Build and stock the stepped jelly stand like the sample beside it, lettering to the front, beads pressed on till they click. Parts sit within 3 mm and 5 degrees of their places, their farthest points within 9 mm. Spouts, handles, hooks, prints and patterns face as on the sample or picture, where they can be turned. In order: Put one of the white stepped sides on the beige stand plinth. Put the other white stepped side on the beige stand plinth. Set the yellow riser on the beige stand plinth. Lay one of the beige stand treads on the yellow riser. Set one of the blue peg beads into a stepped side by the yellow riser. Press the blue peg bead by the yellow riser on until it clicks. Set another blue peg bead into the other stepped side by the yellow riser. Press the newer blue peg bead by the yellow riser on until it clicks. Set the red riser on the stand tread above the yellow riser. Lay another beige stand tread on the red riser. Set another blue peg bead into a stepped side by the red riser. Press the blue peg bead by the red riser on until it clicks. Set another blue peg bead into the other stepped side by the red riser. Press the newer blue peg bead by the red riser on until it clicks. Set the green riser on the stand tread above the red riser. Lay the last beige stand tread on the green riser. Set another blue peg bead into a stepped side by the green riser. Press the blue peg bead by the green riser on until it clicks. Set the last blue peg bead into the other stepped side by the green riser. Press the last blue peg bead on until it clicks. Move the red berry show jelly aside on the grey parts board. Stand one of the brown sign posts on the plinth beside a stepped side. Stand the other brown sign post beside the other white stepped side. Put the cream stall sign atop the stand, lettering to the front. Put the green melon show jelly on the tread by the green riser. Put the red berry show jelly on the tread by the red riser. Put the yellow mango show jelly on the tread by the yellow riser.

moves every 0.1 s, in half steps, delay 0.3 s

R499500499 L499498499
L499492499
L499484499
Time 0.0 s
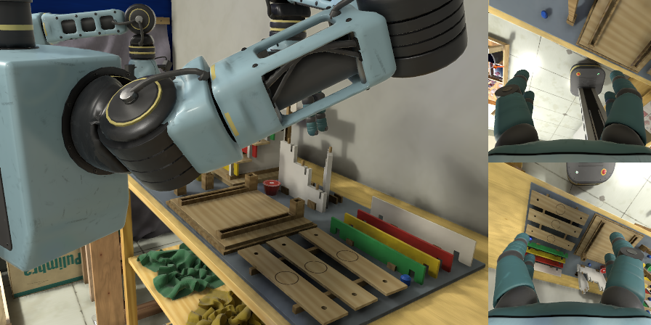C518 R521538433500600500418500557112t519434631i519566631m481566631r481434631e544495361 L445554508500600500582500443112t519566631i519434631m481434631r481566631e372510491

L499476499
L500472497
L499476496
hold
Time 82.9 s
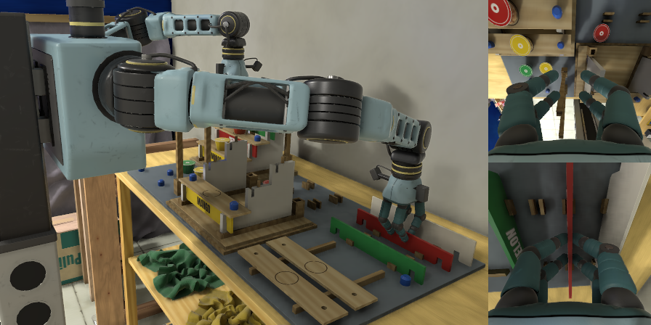C518 R592605464506600503584493554000t519493630i519508630m481508631r481493630e536529410 L497556546500600500554500416030t519523631i519477631m481477631r481523631e425506573

R437404519503552503500e496444470
R415406525503564503500e494444469
R402416530502574505500
R398428530502578505500
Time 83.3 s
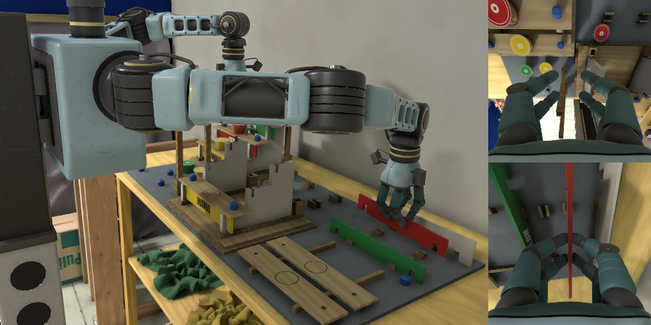C518 R588593465506600503592493539000t519493630i519508630m481508631r481493630e536523406 L497556546500600500554500416030t519523631i519477631m481477631r481523631e425506573

R400438531502580505500
R402446530504580506500
R405450529504582506500
R408452526502582505500
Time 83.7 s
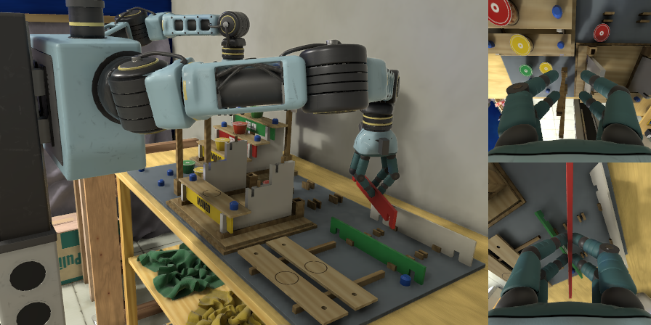C518 R571580471505600502600495496000t519493630i519508630m481508631r481493630e534515401 L497556546500600499554500416030t519523631i519477631m481477631r481523631e425506573

R410452527502580505500
R413454526502580505500
R415454526502580505500e495468517
R415456526502580505500
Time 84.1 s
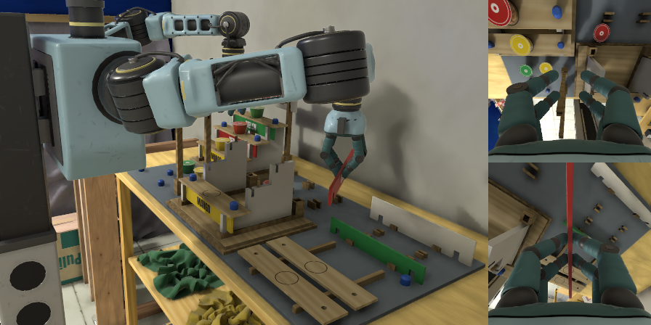C518 R556571475504600502587497450000t519493630i519508630m481508631r481493630e533511400 L497556546500600500554500416030t519523631i519477631m481477631r481523631e425506573

R415456526500580504500
R415456525500580504500
R415456525500580504500
R415456525500580504500
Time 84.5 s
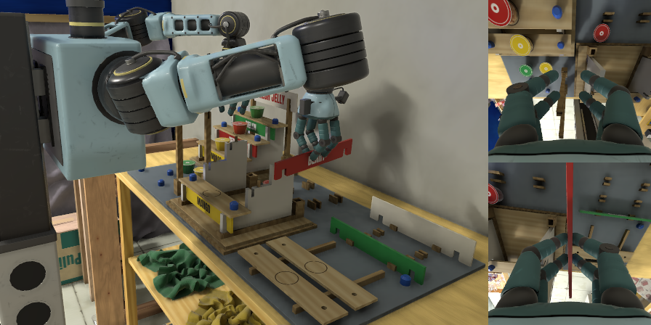C518 R542564480503600502555500416000t519493630i519508630m481508631r481493630e532506403 L497556546500600500554500416030t519523631i519477631m481477631r481523631e425506573

R415454526500580504500e486458533
R413454526500580504500
R409456529500582504500
R405464529498580504500
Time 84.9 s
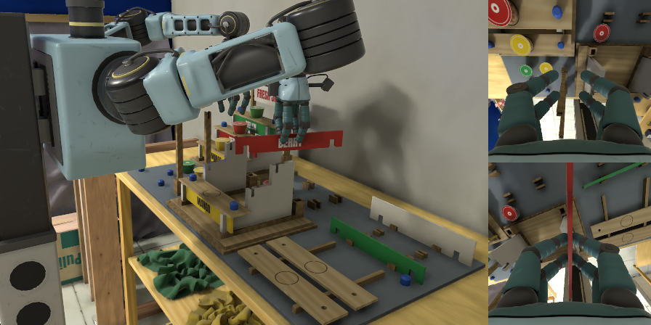C518 R527556484501600501510501401000t519493630i519508630m481508631r481493630e531500407 L497556546500600500554500416030t519523631i519477631m481477631r481523631e425506573

R402482530498578504500
R402508530498576504500t500521488m500465474r500533475
R413544526498574504500e482478553
R428578521499572502500
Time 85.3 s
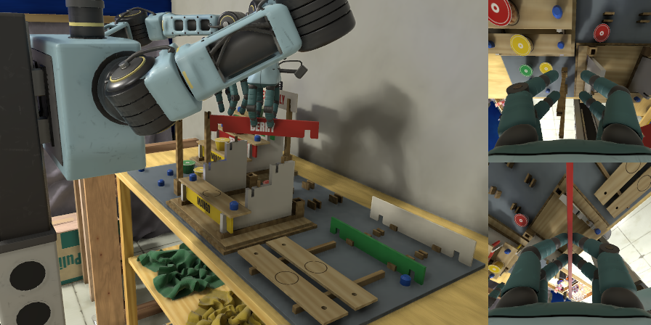C518 R512550490500600500464500407000t519493630i519508630m481508631r481493630e527492415 L497556547500600500554500416030t519523631i519477631m481477631r481523631e425506573

R451602514501568503500
R469610506501558503500
R487594501501542503500
R494570498501526503500
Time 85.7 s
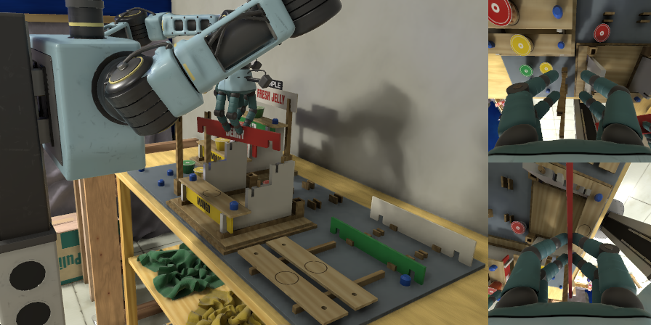C518 R498561494499600499428499430000t519493630i519508630m481508631r481493630e524489424 L497556547500600499554500416030t519523631i519477631m481477631r481523631e425506573

R497540497
hold
hold
hold
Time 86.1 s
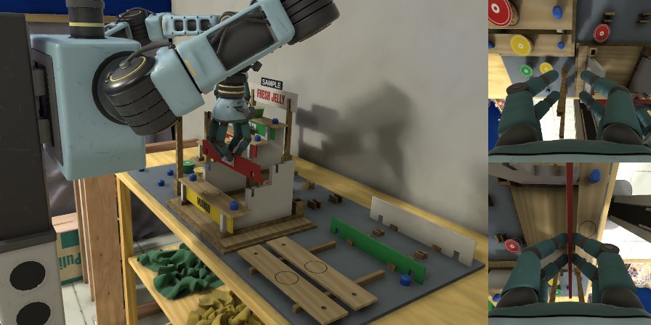C518 R497574494498600500416498446000t519493630i519508630m481508631r481493630e525493428 L497556547500600499554500416030t519523631i519477631m481477631r481523631e425506573

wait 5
R501500498
hold
hold
Rt500520489r500534474
R499498497
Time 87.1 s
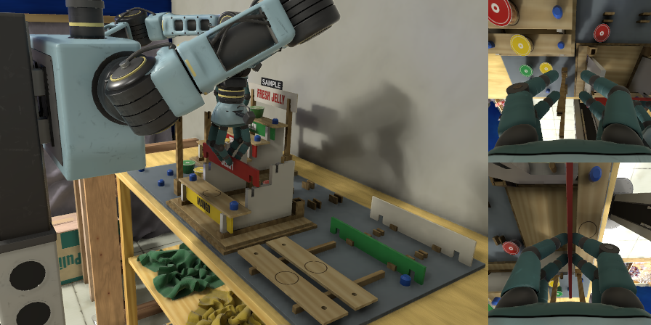C518 R497575494498600500416498446000t519493630i519508630m481508631r481493630e525493428 L497556547500600499554500416030t519523631i519477631m481477631r481523631e425506573

hold
R499500497
R499504497497502503500
R499510497495502507500
R498512499
R498512499
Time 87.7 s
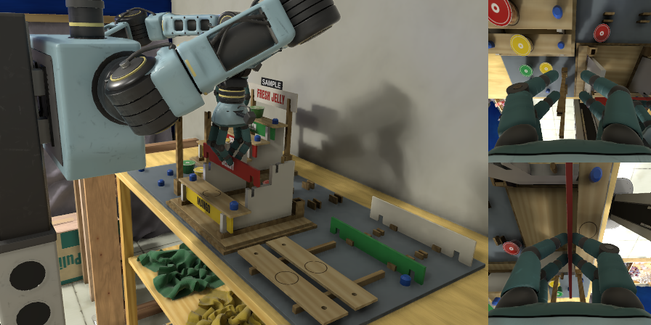C518 R497575494498600500416498446000t519493630i519508630m481508631r481493630e526493428 L497556547500600499554500416030t519523631i519477631m481477631r481523631e425506573

R498514499
R499518497
R499526497
R499532497
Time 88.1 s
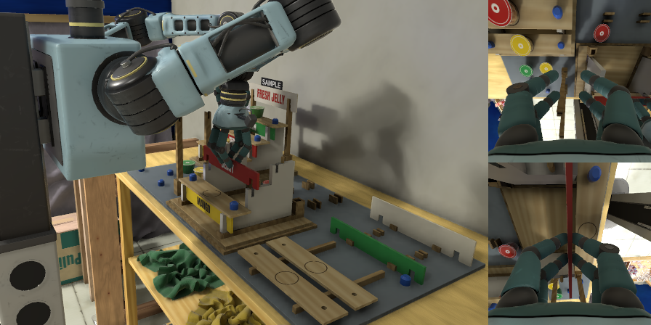C518 R497577494495600498416494447000t519493630i519508630m481508631r481493630e526495429 L497556547500600499554500416030t519523631i519477631m481477631r481523631e425506573

R499534497
R499534497
R499530497
R499526497
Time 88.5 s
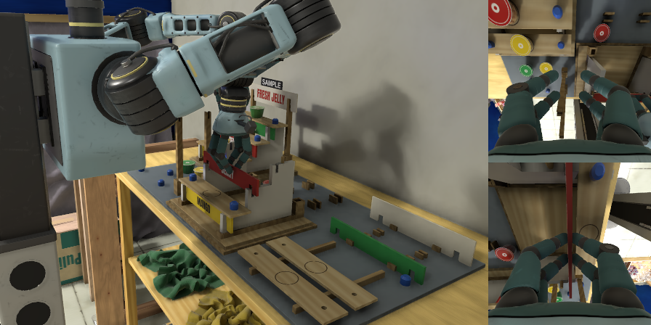C518 R497582494495600498415494447000t519493630i519508630m481508631r481493630e527497431 L497556547500600499554500416030t519523631i519477631m481477631r481523631e425506573

R499516497
hold
hold
hold
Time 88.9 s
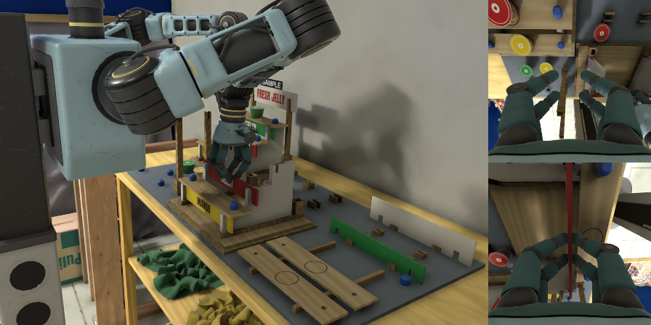C518 R497587494495600498416494447000t519493630i519508630m481508631r481493630e527499432 L497556547500600499554500416030t519523631i519477631m481477631r481523631e425506573

R499502497t500515493i501473483m501472482r501527482
R499500497t500505498i500490495m500490495r500510495
R499498497t500499500i500501500m500501500r500499500
R498494499t500497500i500503500m500503500r500497500
R498482499t500495500i500505500m500505500r500495500
R499466497t500482500i500518500m500518500r500482500
R499438491t500479501i500521500m500521500r500478500e494472478
